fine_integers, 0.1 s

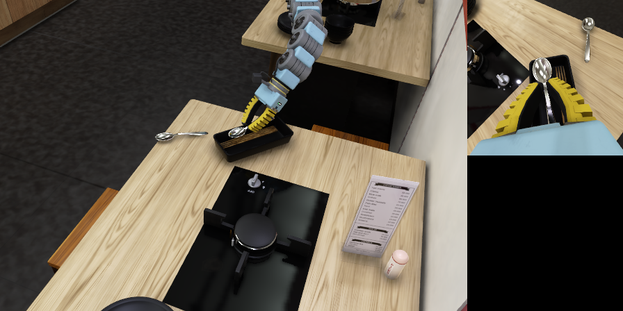R 851 238 89, 57 -38 -73, -55 -83 0, 11. Base. Camera 1806 521 897, -69 -23 -68, -37 93 5
85114,23795,8927,26255,-7934,10325,1105,0,0,0

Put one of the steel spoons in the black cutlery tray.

85114,23795,8727,26240,-7933,10326,936,8,-4,-1
